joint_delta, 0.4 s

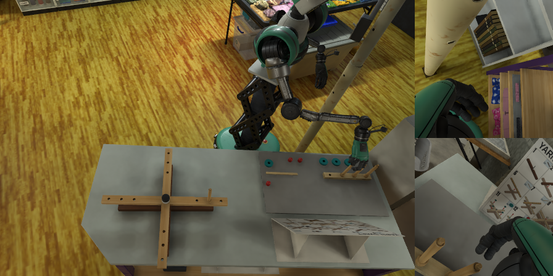R joints 36 13 -18 76 -12 -91 63, 588 -288 990, -1 0 -100, 58 -82 0, 32, tips 15 23 124, 24 70 125, 6 70 125, -10 41 66, -22 39 59. L joints -53 25 21 132 65 -56 61, 238 218 946, 12 -90 -41, -59 -40 70, 52, tips 15 -13 124, 21 -80 125, 4 -81 125, -12 -80 121, -27 -83 110. Torso joints 410. Base. Camera 305 -1309 2077, -28 52 -80, 82 56 8

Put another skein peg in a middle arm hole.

R475482490401478609549501t500500500i500500500m500501500l500500500 L500500500500500500499500t500501500i500500500m500499500r500500500l500501500 B500500500
